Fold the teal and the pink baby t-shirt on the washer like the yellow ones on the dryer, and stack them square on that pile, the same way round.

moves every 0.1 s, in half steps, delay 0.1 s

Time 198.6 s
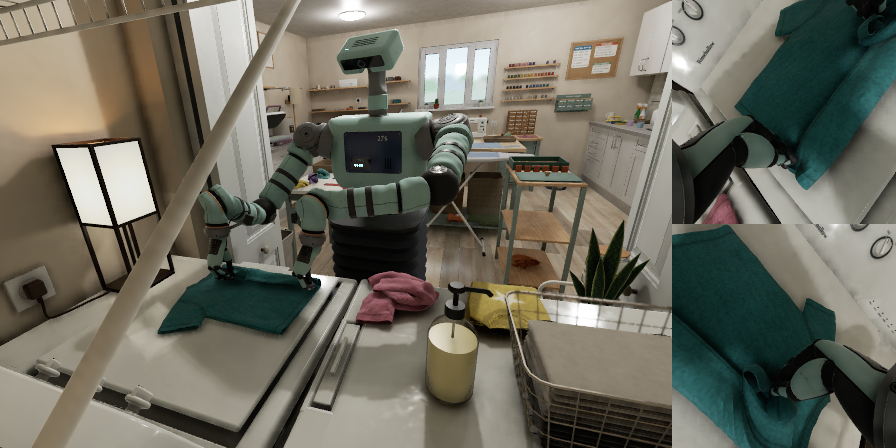C520 R422608444515591538466541416000t512533605i518541605m503541606e433585514 L478608430516591538548459578000t511457603i518462604m503458605e557550431

R503498500500500500500
hold
hold
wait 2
R502496499506500498500t506536479i497479488m501487492e507494484 L503498500503500498500t507470481i497518489m501509494
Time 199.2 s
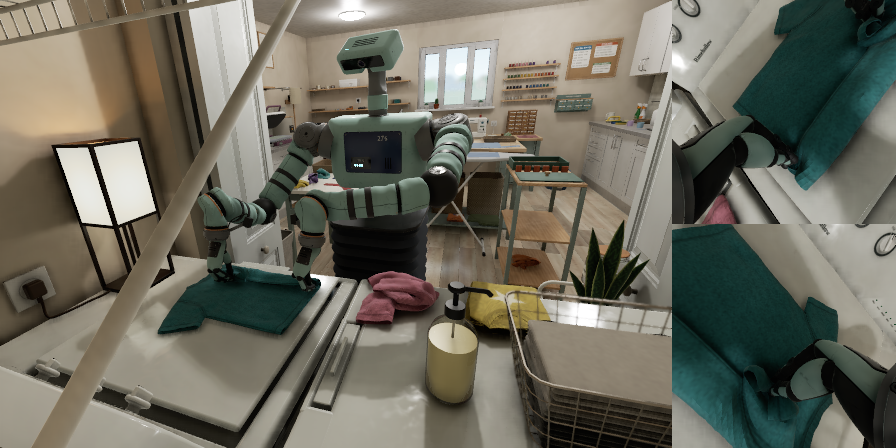C520 R422609444516591539466542416000t512533605i518541605m503541606e433585514 L477609430517591539547458577000t511457603i518462604m503458605e556550432

R502496499513500494500t503517491i499495496m500501497 L502496499509500495500t504488493i499502498m500498498
R503496498515500493500t501493499i500514501m500514499 L500496497512500496500t502514501i500485502m500488501
R502494496515500493500t501483500i500520501m500517500 L500498497512500496500t502524502i501481502m500486501
R500494497516500495500t501479500i499521499m500516499 L500496497512500496500t503526502i500485501m500487501
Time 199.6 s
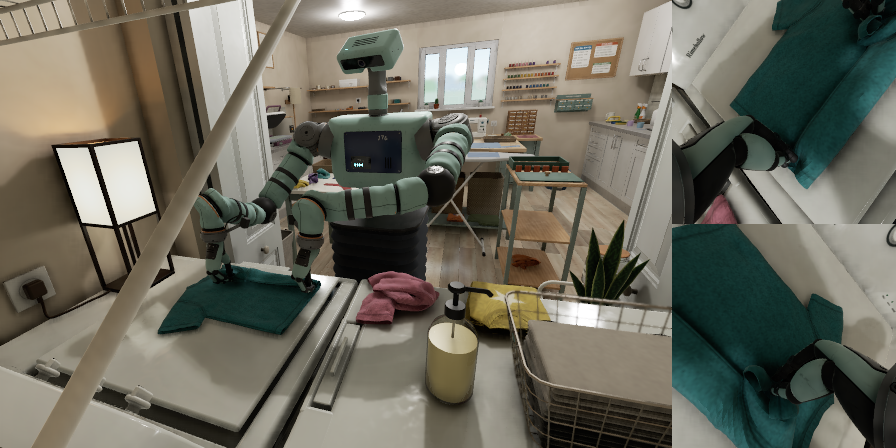C520 R422609443519587546467550419000t511534604i518545605m503546605e434583510 L477609430519588544546452575000t510455602i518459604m503455604e555550433

R500494497515500496500t500487500i499512499m500511500 L502496499512500496500t503520502i500487501m501491500
R502494499512500496500t500495500i500504500m500505500 L503496500510500497500
R502492499509500495500i500499500 L503496500507500497500t500503500i500496500
R502494499506500498500t500501500 L502496499
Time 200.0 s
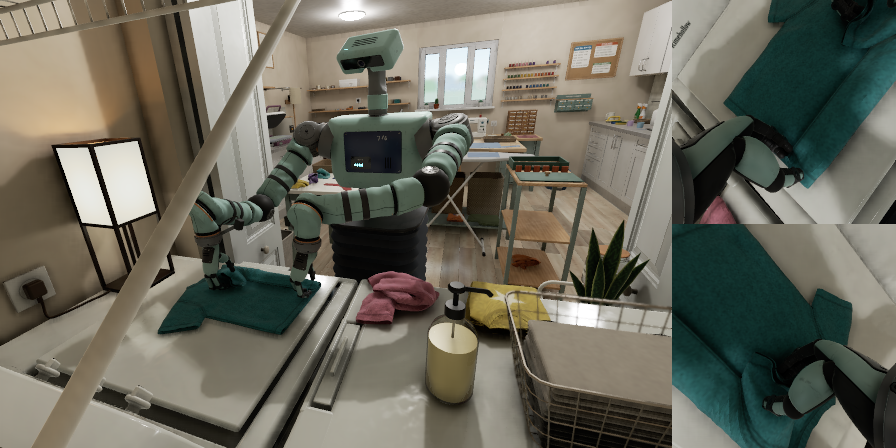C520 R421608443522580555470560425035t512516604i517564605m503562605e434579505 L477609429522583552544444570026t513480604i518442605m504441605e552550434

R502494499504500499500i500499500 L502496499502500499500
R503494500 L503496500502500499500
R503494500 L503494500503500500500
R502492499502500499500 L503494500503500500500
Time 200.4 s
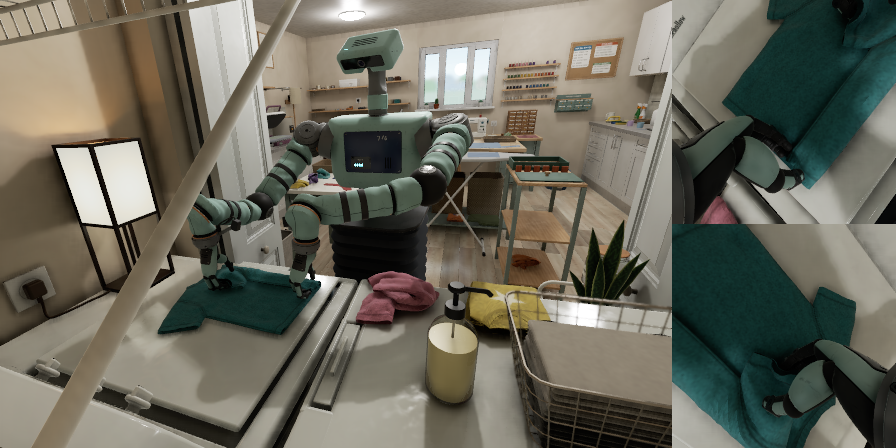C520 R421608442524578558471563428034t513516604i518562605m503562605e434577503 L477608429523581554543442569028t513481604i518440605m504440605e551550434

R502492499
R502492499 L503494500
R502492499 L503492500
R502488496494500502500 L503490500497500500500
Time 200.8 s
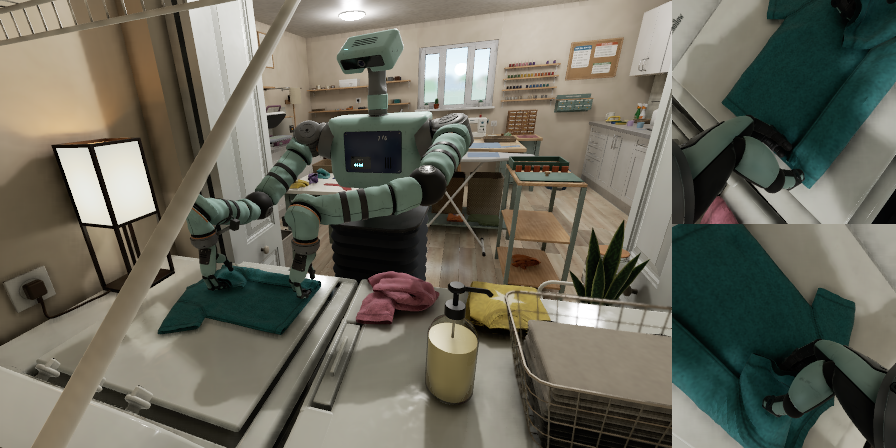C520 R421607441524577559471564428033t513516604i518562605m503562605e434576501 L477608429523580555543441568028t513481604i518440605m504440605e550549434

R502486496491500505500 L502486499494500502500
R500482497489500506500 L500482497491500505500
R499480496488500504500 L502480496491500505500
R499478493488500504500 L501476494493500503500
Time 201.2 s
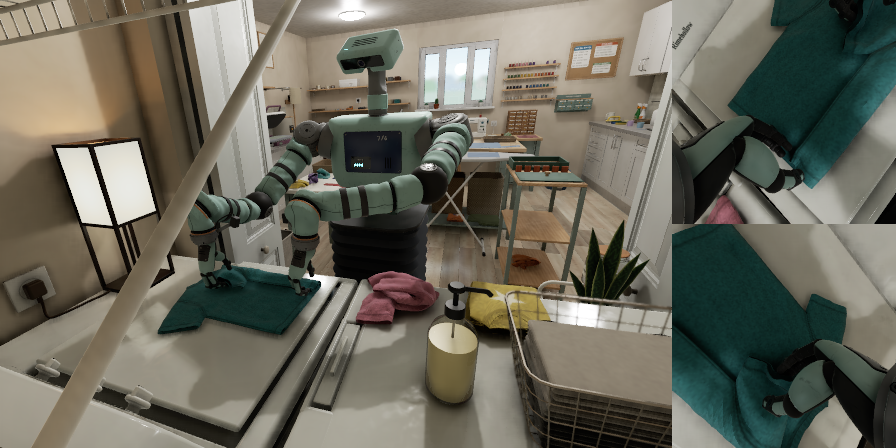C520 R420605440522581554470559425033t513516604i518562605m503562605e433576502 L476606428522583551544445570028t513481604i518440605m504440605e551548434

R500476490489500506500 L501474494493500503500
R498474491489500506500 L501474494493500503500
R498474491490500503500 L499474493493500503500
R501482494494500502500 L502482496
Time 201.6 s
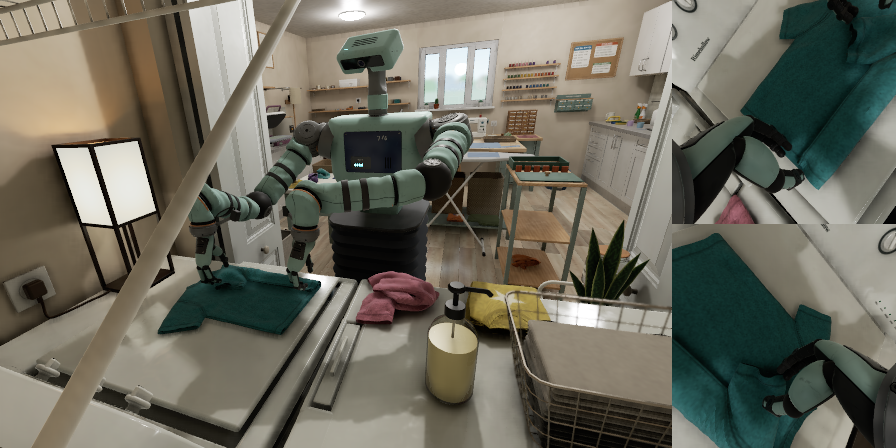C520 R419601437519586547467551420033t513516604i518562605m503562605e432576503 L476601426520586546546450574028t513481604i518440605m504440605e553545432

R503490500 L503492500
hold
hold
R501496492496500501500 L499496493496500501500t500498500i500502500m500502500
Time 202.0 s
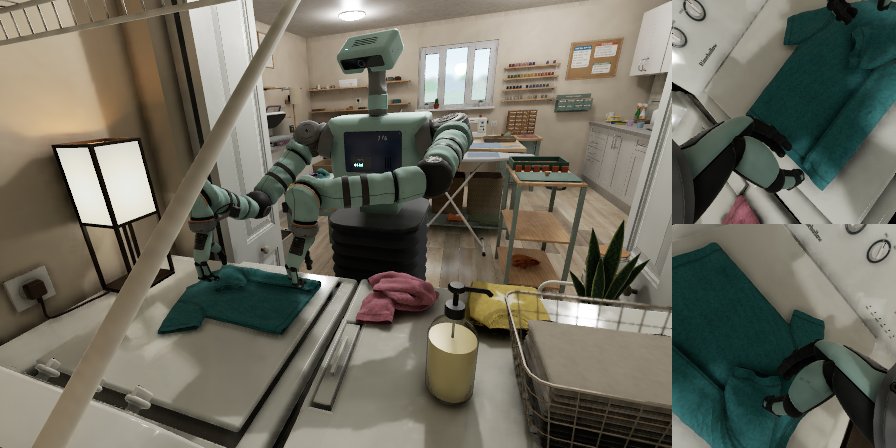C520 R419599437518588545467548419033t513516604i518562605m503562605e432576503 L476599426519587545546452575028t513481604i518440605m504440605e553544432

R499496483493500503500t500505500i500497500m500498500 L496496485491500505500t500497500i500503500m500501500
R497496477489500506500t500501500i500499500m500499500 L494498479489502506500t501487497i499509498m500504499
R496498473487500506500t500506499i500496499m500497499 L493498475487502506500t500498500i500502500m500501500
R495498468484500505500t500499500i500501500m501500500 L492498473485502507500t500491498i500506498m500504499
